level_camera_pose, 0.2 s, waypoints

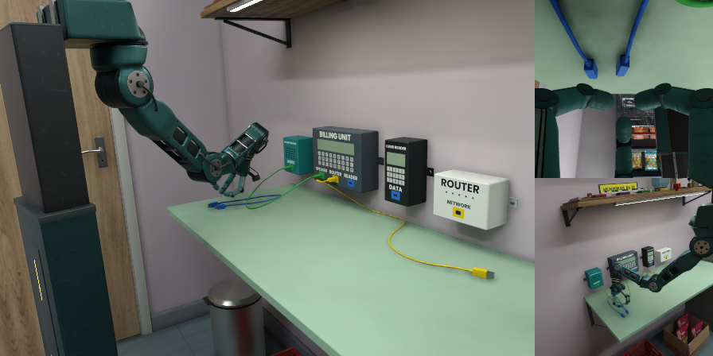R -186 363 1412, -57 74 -35, 13 -33 -93, 26, tips 0 -21 136, 18 11 136, -19 11 137. Base. Camera 420, -1 22 98, 100 6 0
R453591603443574465513467407026t500500500i500500500m500500500 B500500500

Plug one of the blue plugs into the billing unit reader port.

R453594603443574465513466407026i499499500
